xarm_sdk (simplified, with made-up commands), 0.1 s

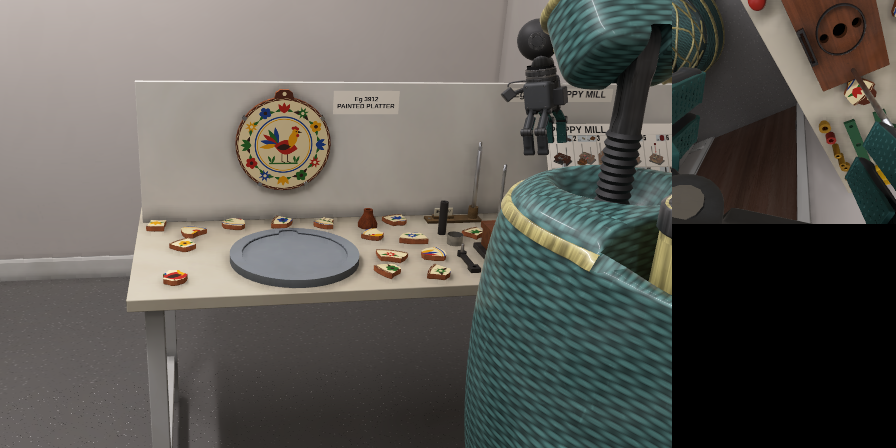R 533 -448 291, -19 -9 -98, 38 -92 1, 112. Base. Camera -505 822 711, 76 -53 -36, -56 -83 4
arm.set_servo_cartesian([533.0, -447.6, 291.2, 179.4, 12.3, 22.3])
arm.set_gripper_position(849)
base.move(0.0, 0.0, 0.0)

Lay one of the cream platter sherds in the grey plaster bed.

arm.set_servo_cartesian([541.4, -509.9, 289.7, 177.9, 16.0, 19.9])
base.move(-0.2, 0.0, 0.0)
